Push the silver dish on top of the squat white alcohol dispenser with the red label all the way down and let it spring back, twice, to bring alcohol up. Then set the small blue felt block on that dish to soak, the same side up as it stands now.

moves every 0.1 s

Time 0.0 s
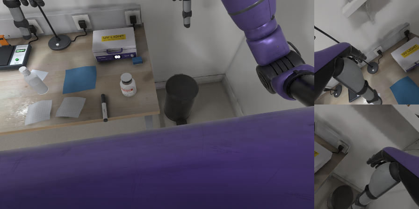C560 R528608436500600500486500599168t526482716i537682718m507683719r478684713l451681680e606611343 L385595404500600500514500401168t526518716i537318718m507317719r478316713l451319680e356614303

R500499499 L500499499
R500499499 L500499499
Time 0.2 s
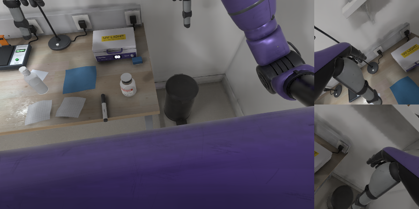C560 R528608436500600500486500599168t526482716i537682718m507683719r478684713l451681680e606611343 L385595404500600500514500401168t526518716i537318718m507317719r478316713l451319680e356614303

Li501500500m501500500r500518502l500504502
Li503500500m502500500r501572489l503539511
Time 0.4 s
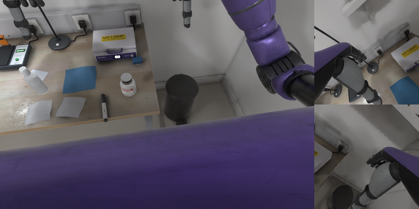C560 R528608436500600500486500599168t526482716i537682718m507683719r478684713l451681680e606611343 L385595404500600500514500401168t526518716i538318718m508317719r478330714l451324682e356614303

Li504500500m503500500r503602448l510593492
Lm503500500r504583408l513603443
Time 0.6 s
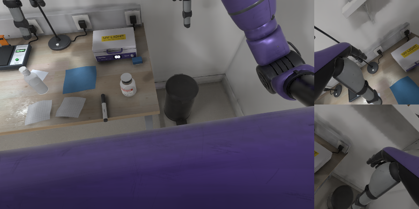C560 R528608436500600500486500599168t526482716i537682718m507683719r478684713l451681680e606611343 L385595403500600500514500401168t526519716i540318718m510317719r480414677l458397682e356614303

Lr503535422l508562421
Lr501505461l502515441
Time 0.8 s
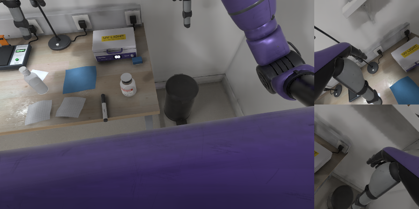C560 R528608436500600500486500599168t526482716i537682718m507683719r478684713l451681680e606611343 L385595404500600500514500401168t526519716i541318718m511317719r482430621l463435619e356614303

Ll500499479
Lt500499500i501502501m500501500r501500497l501498491
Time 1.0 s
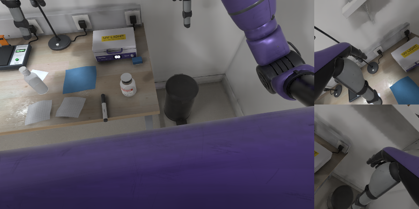C560 R528608436500600500486500599168t526482716i537682718m507683719r478684713l451681680e606611343 L385595404500600500514500401168t526519716i541318718m511317719r482430617l462433609e356614303

L506500495500503500500t500491502i501512501m500509500e497499498
L514501490500507500500t500486502i500514501m500512500e489498494
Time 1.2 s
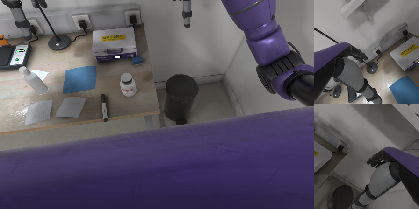C560 R528608436500600500486500599168t526482716i537682718m507683719r478684713l451681680e606611343 L387596402500600500511500401162t526514717i542327720m511323719r483430616l463432605e355614302

L523503484501511500500t500487501i500511500m500512500e478495489
L532505479501515499500t500492500i500510499m500512500e469490485
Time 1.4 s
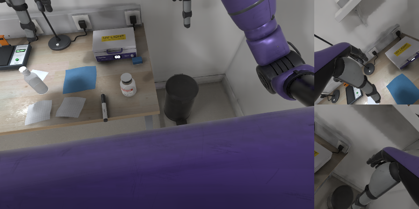C560 R528608436500600500486500599168t526482716i537682718m507683719r478684713l451681680e606611343 L392597399498600500501500400147t526505718i541334720m511331719r483430615l463432604e350613300

L537505476500518499500i500511500m500512500e465485484
L538505475499519498500i500511500m500512500e465481485
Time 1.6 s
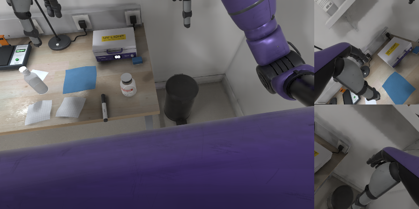C560 R528608436500600500486500599168t526482716i537682718m507683719r478684713l451681680e606611343 L401599394496600501487500401135t526502719i541342719m511339719r483430615l463432604e342609297

L538505475499518497500t500497498i500512500m500512500e466479485
L538506475499518496500t500490500i500511500m500512500e478487489
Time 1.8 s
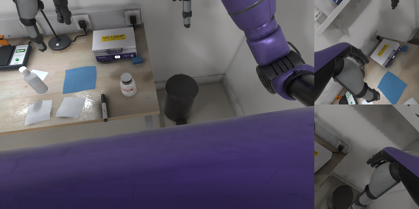C560 R528608436500600500486500599168t526482716i537682718m507683719r478684713l451681680e606611343 L408600388495600501474499403125t526500718i541350719m511347719r483430615l463432604e334603294

L538506475499519495500t500488500i500512500m500512500e495502493
L539506475499519495500t500489500i500512500m500512500
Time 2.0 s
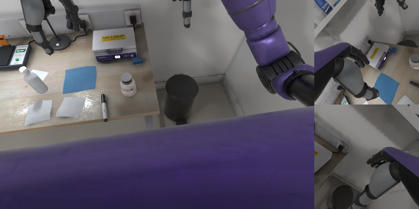C560 R528608436500600500486500599168t526482716i537682718m507683719r478684713l451681680e606611343 L417602383497600501460499408109t526491718i541357720m511355719r483430615l463432604e332602293

L539506475499518496500t500489500i500510500m500512500
L539506475499518497500t500489500i500505500m500505500
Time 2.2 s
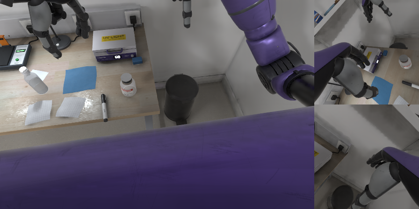C560 R528608436500600500486500599168t526482716i537682718m507683719r478684713l451681680e606611343 L425603378498600501448500414095t526485718i541364720m511363719r483430615l463432604e334604293

L539508476499518498500t500489500i500503500m500504500
L538509476499518498500t500489500i500501500
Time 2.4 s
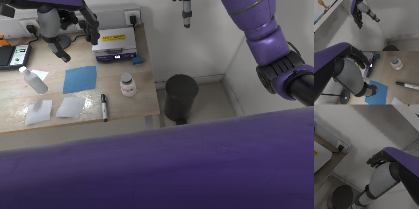C560 R528608436500600500486500599168t526482716i537682718m507683719r478684713l451681680e606611343 L433606373498600501437499422087t526478718i541365720m511364719r483430615l463432604e336606293

L538512476499519498500t500498500i500503500m500503500
L536517477499519498500t501487499i499508499m500508499r500499496l500499496
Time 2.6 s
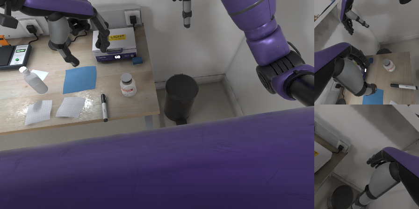C560 R528608436500600500486500599168t526482716i537682718m507683719r478684713l451681680e606611343 L441609367498600501426499433082t526475718i541367720m511366719r483430615l463432604e339608294

L533523479499516498500t500498500i500501500m500501500r500499500l501500500
L530528481499512498500t500487499i500503500m500504499r499499498l501500498
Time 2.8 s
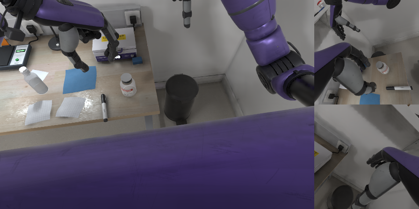C560 R528608436500600500486500599168t526482716i537682718m507683719r478684713l451681680e606611343 L448614363498600501419499442074t527469718i541369719m511369719r483429614l463432603e341611294

L523527485499508498500t499503500i501495500m500496500r499500503l500500502
L515522490
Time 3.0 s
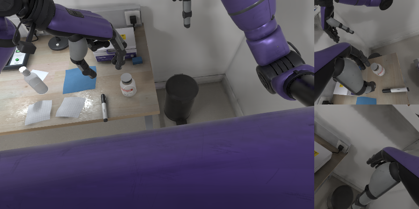C560 R528608436500600500486500599168t526482716i537682718m507683719r478684713l451681680e606611343 L452620361498600500416499446073t526467717i542368719m511368719r482430615l463431603e343615292

L508513494i500496500m500496501r500500502
L504505496
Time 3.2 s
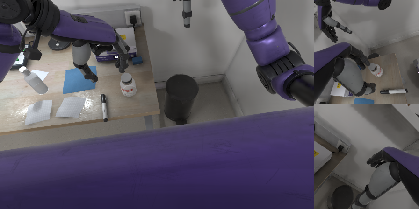C560 R528608436500600500486500599168t526482716i537682718m507683719r478684713l451681680e606611343 L453623360499600500416499446079t526471717i542365719m511365719r482430616l462431604e344617291

hold
hold
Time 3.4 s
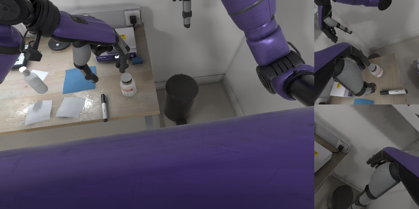C560 R528608436500600500486500599168t526482716i537682718m507683719r478684713l451681680e606611343 L454623360500600500416500445079t526471717i541365719m511365719r483429616l462431604e344618290

hold
hold
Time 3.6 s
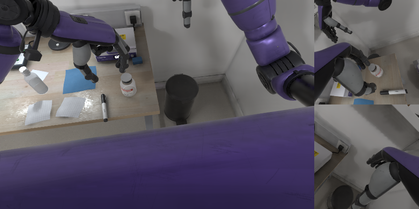C560 R528608436500600500486500599168t526482716i537682718m507683719r478684713l451681680e606611343 L454623360500600500416500445079t526471717i541365719m511365719r483429616l462431604e344618290

hold
hold
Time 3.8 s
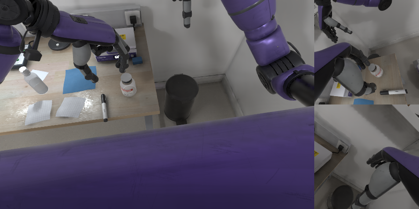C560 R528608436500600500486500599168t526482716i537682718m507683719r478684713l451681680e606611343 L454623360500600500416500445079t526471717i541365719m511365719r483429616l462431604e343618290

L500498499
hold
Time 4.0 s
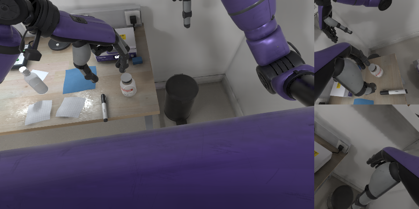C560 R528608436500600500486500599168t526482716i537682718m507683719r478684713l451681680e606611343 L454623360500600500416500445079t526471717i541365719m511365719r483429616l462431604e343618290

hold
hold
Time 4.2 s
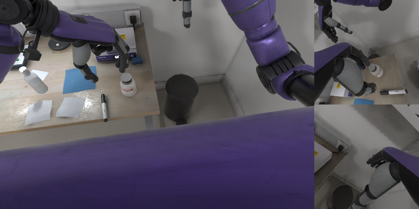C560 R528608436500600500486500599168t526482716i537682718m507683719r478684713l451681680e606611343 L454623360500600500416500445079t526471717i541365719m511365719r483429616l462431604e343618290

L506511496
L510522494
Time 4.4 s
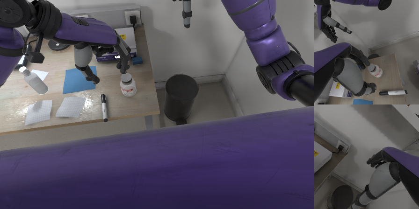C560 R528608436500600500486500599168t526482716i537682718m507683719r478684713l451681680e606611343 L455626359500600500416500445079t526471717i541365719m511365719r483429616l462431604e344619290

L508525494e506517489
L503518498
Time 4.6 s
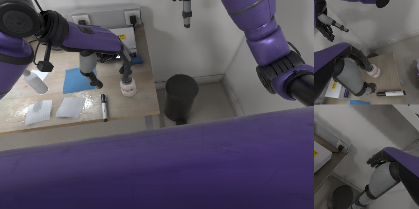C560 R528608436500600500486500599168t526482716i537682718m507683719r478684713l451681680e606611343 L456631358500600500416499445079t526471717i541365719m511365719r483429616l462431604e345622287

L500515498
L500513499
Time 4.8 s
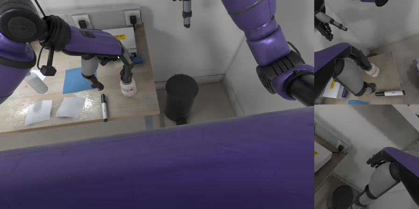C560 R528608436500600500486500599168t526482716i537682718m507683719r478684713l451681680e606611343 L456634358500600500416500445079t526471717i541365719m511365719r483429616l462431604e345624285

L500508499
hold
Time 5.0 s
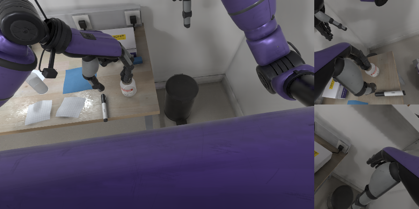C560 R528608436500600500486500599168t526482716i537682718m507683719r478684713l451681680e606611343 L456635358500600500416500446079t526471717i541366719m511366719r483429616l462431604e344624284

hold
hold
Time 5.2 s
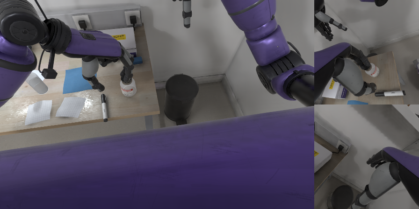C560 R528608436500600500486500599168t526482716i537682718m507683719r478684713l451681680e606611343 L456635358501600500416501446079t526471717i541366719m511366719r483429616l462431604e344625284

L500496498
L500490498m501499500
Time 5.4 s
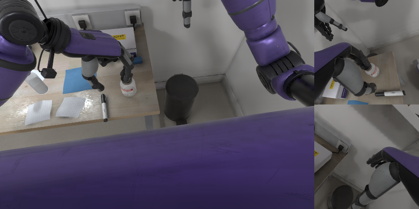C560 R528608436500600500486500599168t526482716i537682718m507683719r478684713l451681680e606611343 L456634358501600500416501445079t526471717i541365719m511365719r483429616l462431604e344624284

L500488499
L501490499
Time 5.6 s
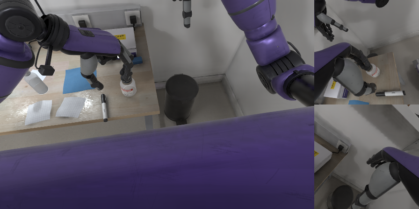C560 R528608436500600500486500599168t526482716i537682718m507683719r478684713l451681680e606611343 L456632358500600500416500445080t526471717i541365719m512365719r483429616l462431604e344623285

hold
Lm499500500
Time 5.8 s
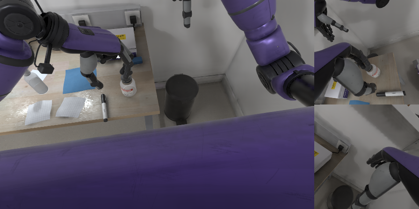C560 R528608436500600500486500599168t526482716i537682718m507683719r478684713l451681680e606611343 L456631358500600500416500445080t526471717i541365719m512365719r483429616l462431604e344623286

L500504499
L500509499
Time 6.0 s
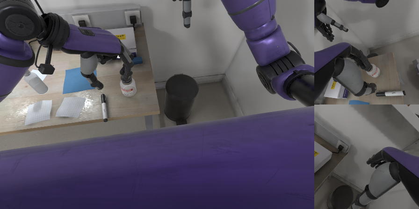C560 R528608436500600500486500599168t526482716i537682718m507683719r478684713l451681680e606611343 L456632358500600500416500445080t526471717i541365719m511365719r483429616l462431604e344623286

L500512499
L500511499
